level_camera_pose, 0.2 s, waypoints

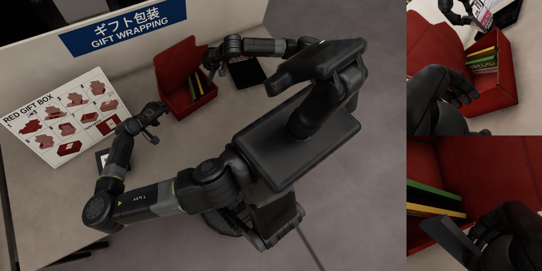R 53 876 717, 19 95 24, -95 12 30, 8, tips 15 35 124, 21 58 126, 4 58 125, -12 56 122, -27 55 109. L -178 914 472, 10 95 28, -54 29 -79, 45, tips 15 -17 124, 21 -77 125, 4 -77 125, -13 -78 122, -27 -79 109. Base. Camera 1818, 1 92 39, 100 -1 0
R513719429519595524405512530008t500500500i500500500m500500500r500500500l500500500 L456728368510595528446529421045t500500500i500500500m500500500r500500500l500500500 B500500500

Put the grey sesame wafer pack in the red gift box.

R491719414509595529401512490000t499508497i500494498m500498499r500498499 L455728368509596528445528421046i500499500
